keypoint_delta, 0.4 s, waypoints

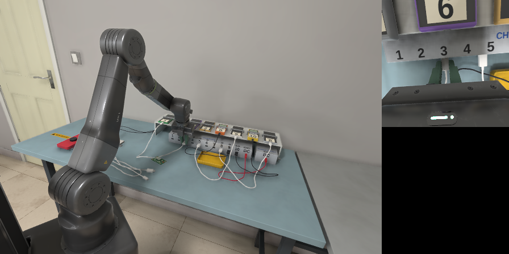R -9 469 881, 10 96 27, 94 0 -33, 15. Base. Camera 505, 2 40 92, 100 -5 0

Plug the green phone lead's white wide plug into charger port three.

R503499507510497509497497513 B500500500
